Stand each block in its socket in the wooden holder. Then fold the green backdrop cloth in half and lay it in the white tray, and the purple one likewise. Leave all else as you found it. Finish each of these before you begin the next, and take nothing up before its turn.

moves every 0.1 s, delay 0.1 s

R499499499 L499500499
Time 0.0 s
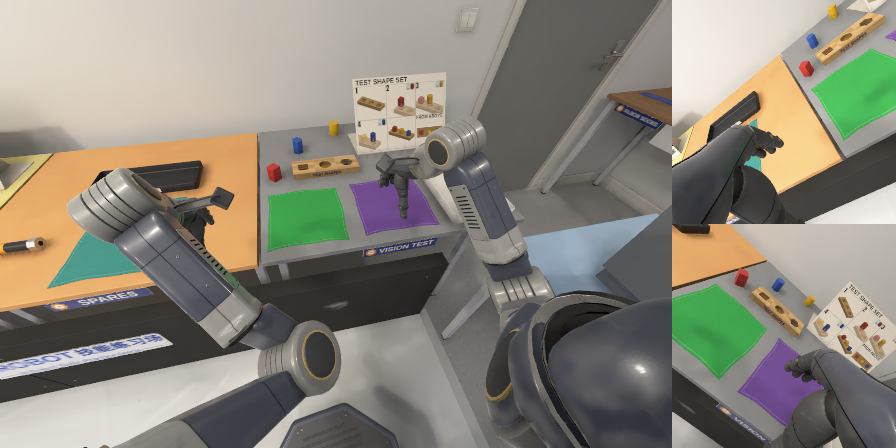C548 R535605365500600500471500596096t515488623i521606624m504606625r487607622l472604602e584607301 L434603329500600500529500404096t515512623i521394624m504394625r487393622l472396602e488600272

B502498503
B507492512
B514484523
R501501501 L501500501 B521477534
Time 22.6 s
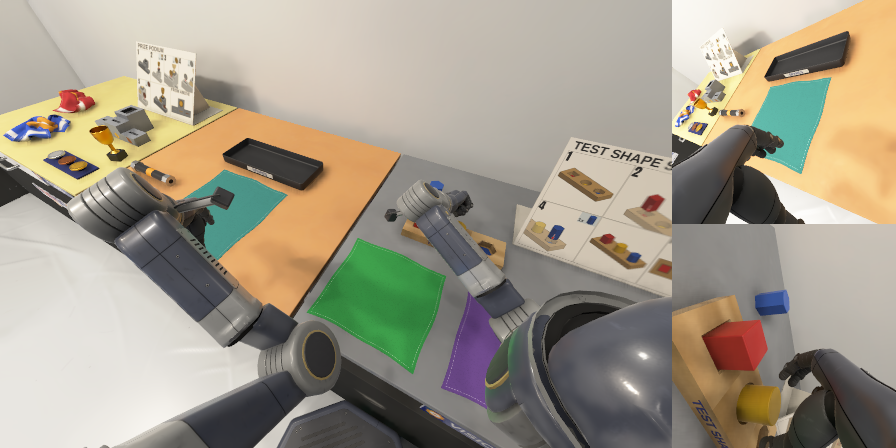C548 R583626365565575485532491594070t515504625i524589625m506589625r490540562l479539557e585616288 L434603329500600500529500404096t515512623i521394624m504394625r487393622l472396602e488600272

R500472529500492514500r500500502l500500502
R501483540501489518500r500500502
R501494546501487521500
R501499548501487523500r500500501l500500501
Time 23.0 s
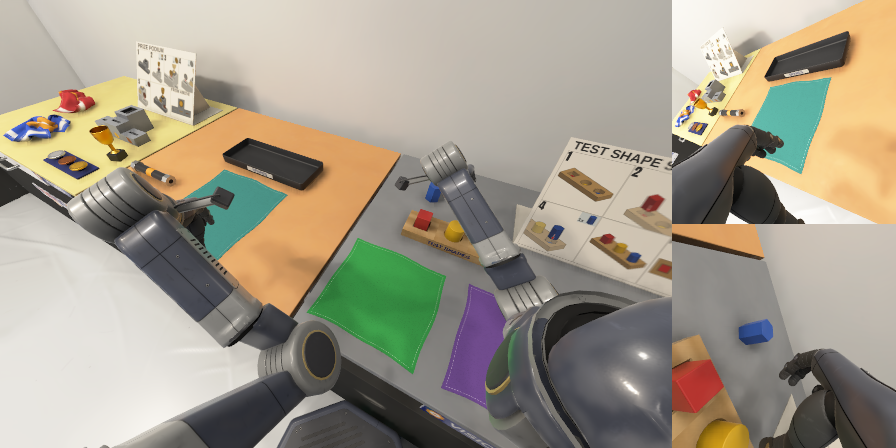C548 R583617379549587492521498598071t515504625i524589625m506590625r490540565l478539559e587608296 L434603329500600500529500404096t515512623i521394624m504394625r487393622l472396602e488600272

R502500548501487523500
R502501549501487523500
R502501547501487522500
R502501538502489518500
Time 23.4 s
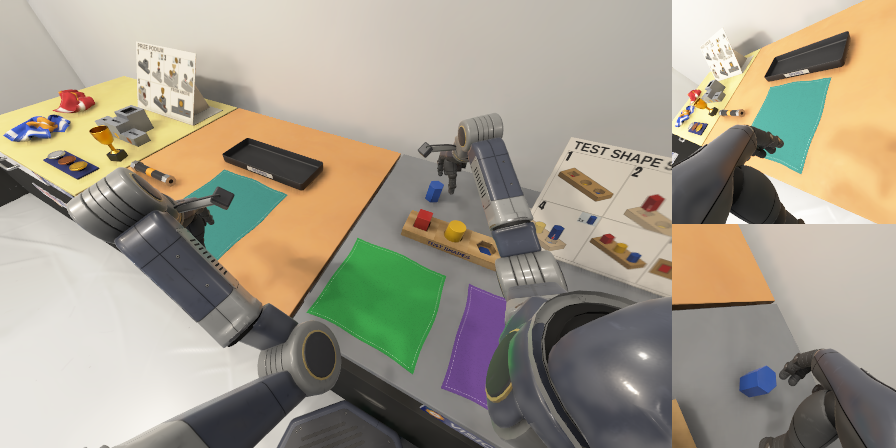C548 R582618401517599498501502600071t515504625i524589625m506590625r490540566l478539559e586600305 L434603329500600500529500404096t515512623i521394624m504394625r487393622l472396602e487600272

R502501527502493513500
R501500513501497507500
R500500503501499502500
hold
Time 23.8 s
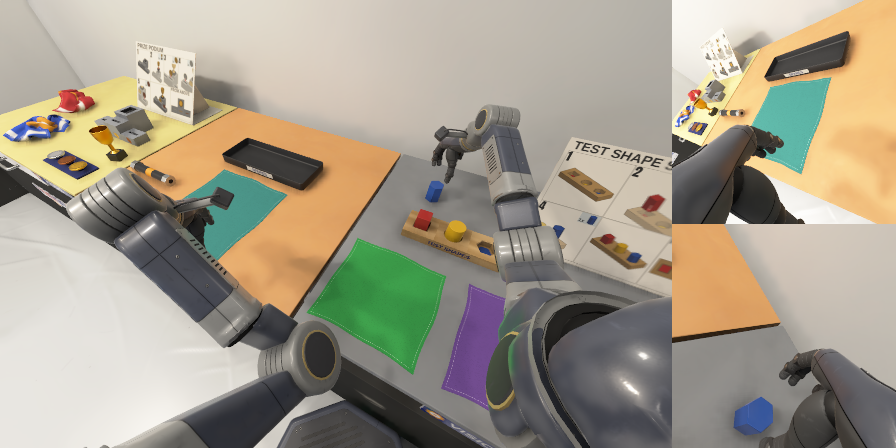C548 R582618411500600499491501600071t515504625i524590625m506590625r490540566l478539559e583591312 L433603329500600500529500404096t515512623i521394624m504394625r487393622l472396602e487600272

R500500498
hold
hold
R500518498500502500500t500504500i500495500m500495500e500506496
R500536498500504500500e498514493
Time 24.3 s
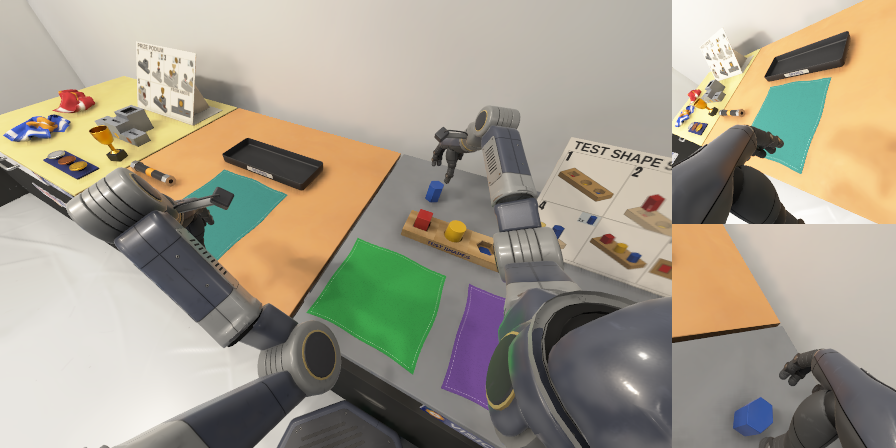C548 R582618411500600500491500600071t515504625i524590625m506590625r490540566l478539559e583592312 L433603329500600500529500404096t515512623i521394624m504394625r487393622l472396602e487600272

R500538498500503500500i500495500m500495500
R499528499t500503500i500495500m500495500
R498515499t500503500i500495500m500495500
Rt500503500i500495500m500495500
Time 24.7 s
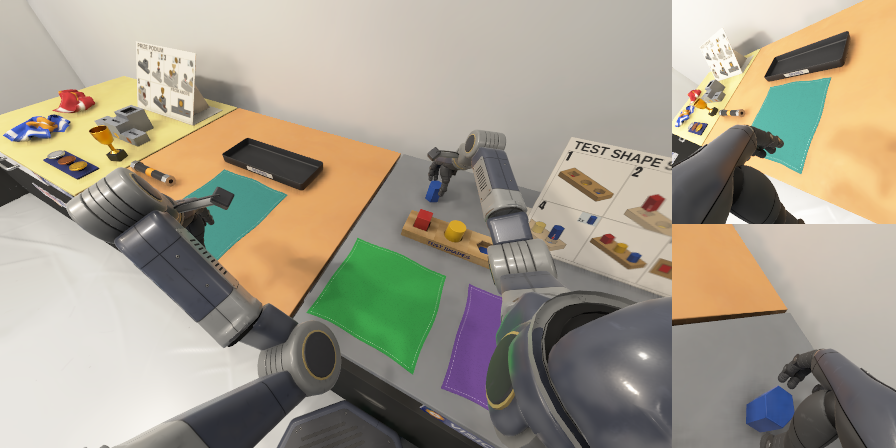C548 R582633411500600500495500600061t515508625i524584625m506584625r490540566l478539559e582597309 L433603329500600500529500404096t515512623i521394624m504394625r487393622l472396602e487600272

Rt500503500i500495500m500495500
Rt500504500i500495500m500495500
Rt500504500i500495500m500495500
Rt500504500i500495500m500495500
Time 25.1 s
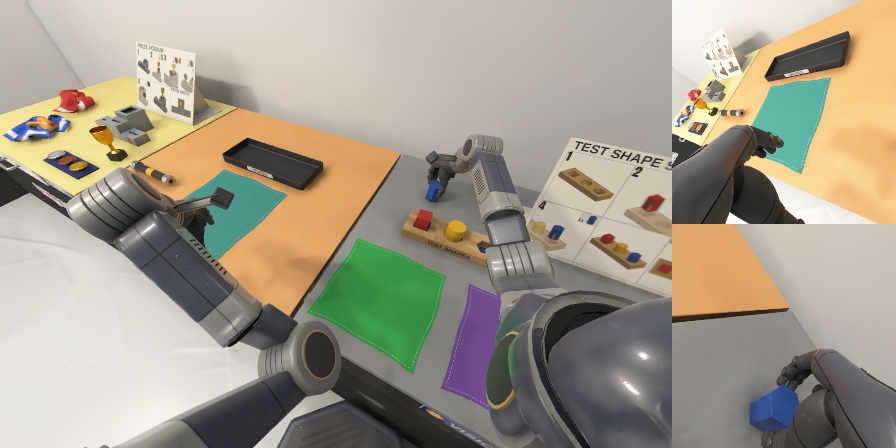C548 R582635411500600500495500600051t515511625i524577625m506577625r490540566l478539559e582598309 L434603329500600500529500404096t515512623i521394624m504394625r487393622l472396602e488600272

Rt500504500i500495500m500495500
Rt500505500i500495500m500495500
Rt500505500i500495500m500495500
Rt500501500i499500500m500498500
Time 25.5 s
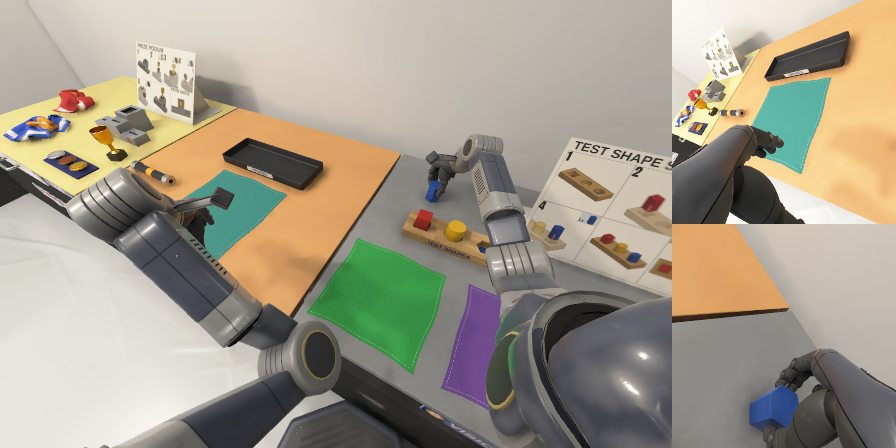C548 R582635411500600500495500600041t515516625i524572625m506572625r490540566l478539559e582598309 L434603329500600500529500404096t515512623i521394624m504394625r487393622l472396602e488600272

Rt501513498i499495499m500495498r500500499l501500499
Rt502525494i499489497m500490496r500500497l501500497
Rt503534490i498484495m500485494
Ri498484495r500500497
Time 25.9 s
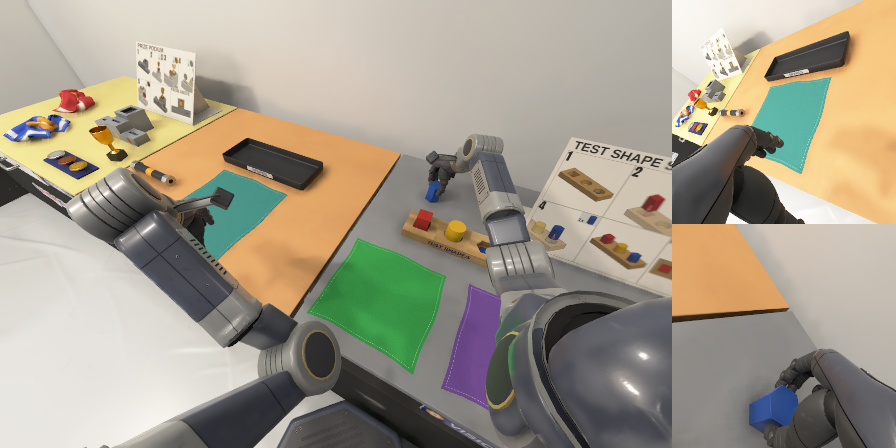C548 R582635411500600500495500600037t515518624i524571625m506570625r490540565l479539558e582598309 L434603329500600500529500404096t515512623i521394624m504394625r487393622l472396602e488600272

R499497498t503533490i498482495m499483494r500500497l501501498
R499489498l501501498
R500478498r500500497l500501498
R500460498500501500500
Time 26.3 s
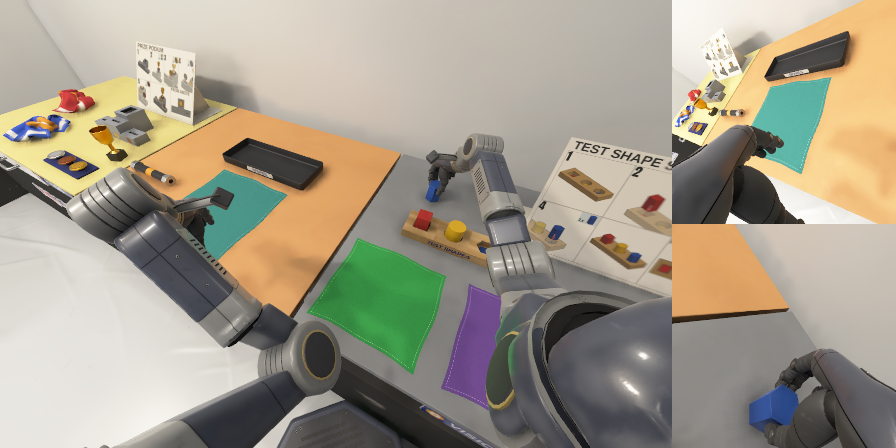C548 R582633411500600500495500600036t515519624i524570625m506570625r490540561l479540555e582598309 L433603329500600500529500404096t515512623i521394624m504394625r487393622l472396602e487600272

R501447494500502500500r500501497l500500498
R507453477500506500500
R514468459500510500500r500501498l500501498e520510479
R519484447500513500500
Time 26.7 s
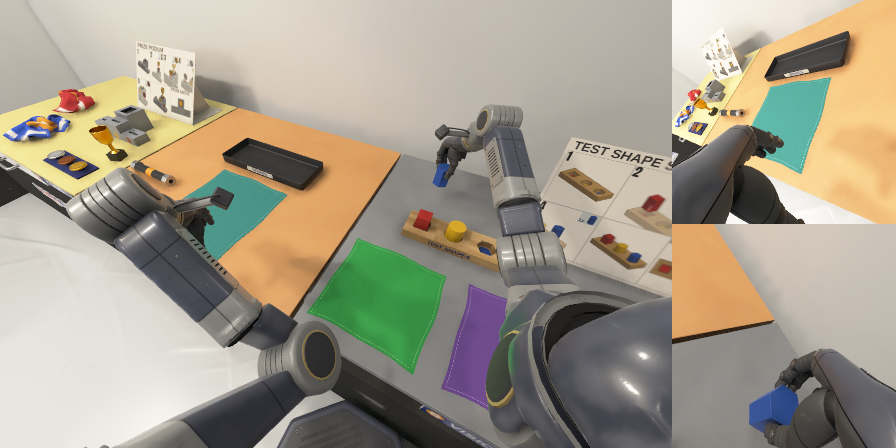C548 R584614407500600500500500600036t515519624i524570625m506570625r490541558l479540553e586594309 L434603329500600500529500404096t515512623i521394624m504394625r487393622l472396602e488600272

R520495443500515500500r500501498l500501498
R520500441499516500500
R520501441499515500500
R520500441499515500500r499502499e504522465
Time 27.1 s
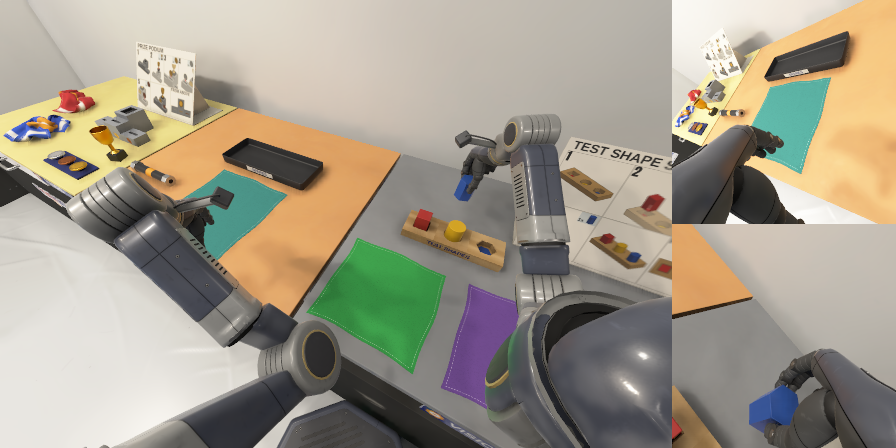C548 R592610384500600501522499598036t515519624i524570625m506570625r490542556l478542551e592605295 L433603329500600500529500404096t515512623i521394624m504394625r487393622l472396602e487600272

R520502442499515501500e502520466
R518515449499514501500e493524465
R515528459499511500500e484527465
R508532475499506500500e482522473
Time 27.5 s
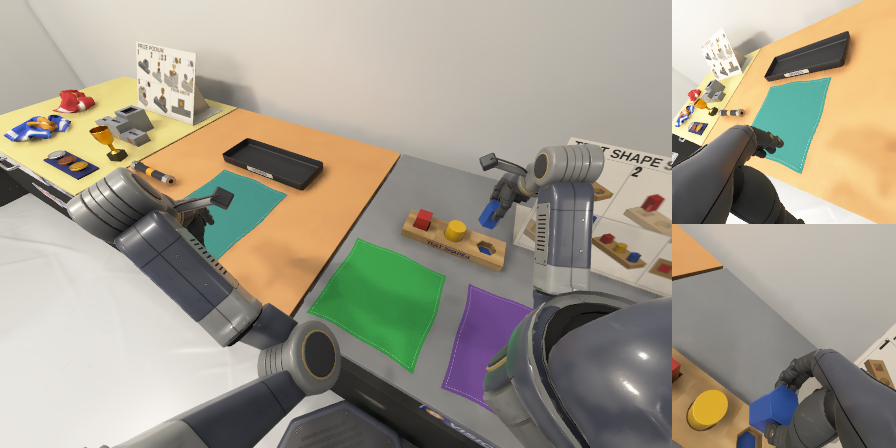C548 R601613360500600501543499590036t515519624i524570625m506570625r490543556l478542551e592616279 L433603329500600500529500404096t515512623i521394624m504394625r487393622l472396602e487600273

R502527491e486515484
R499515498
R499505499
hold
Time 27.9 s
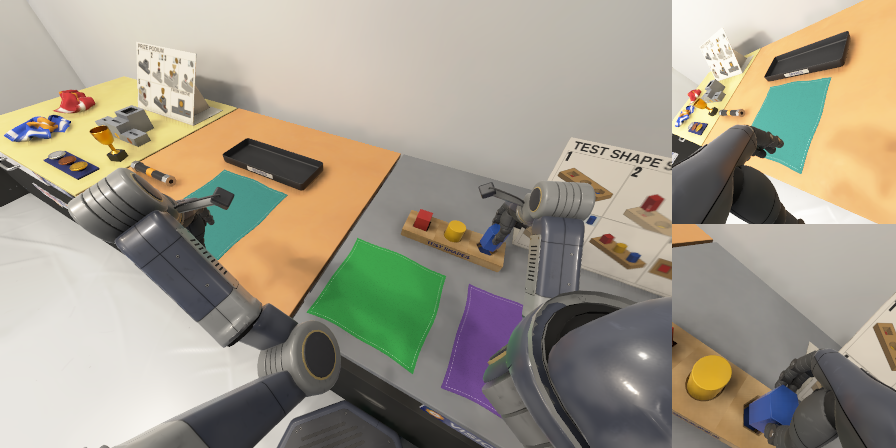C548 R604624354500600500547500588036t515519624i524570625m506570625r490543556l478542551e585623271 L433603329500600500529500404096t515512623i521394624m504394625r487393622l472396602e487600272

hold
R500503499499499500500
R500507500
R500508500500499499500
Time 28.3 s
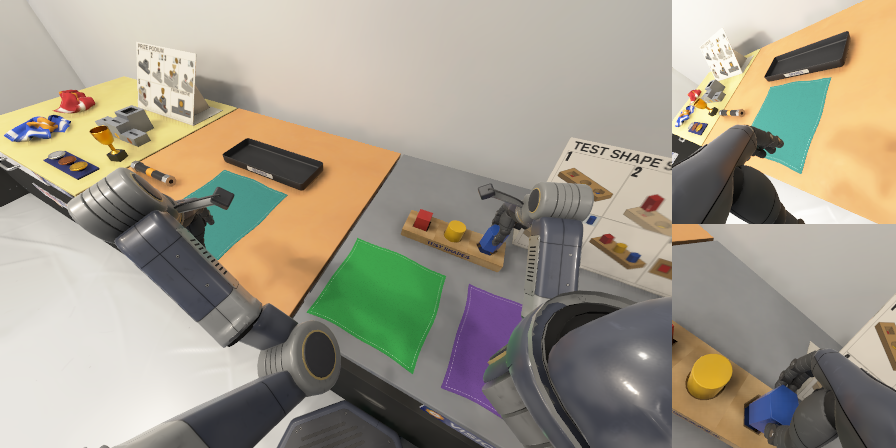C548 R604625354500600500547500588036t515519624i524570625m506570625r490543556l478542551e585623271 L433603329500600500529500404096t515512623i521394624m504394625r487393622l472396602e487600272

R499506499
R499507499
R500508499500500500500
R500509499
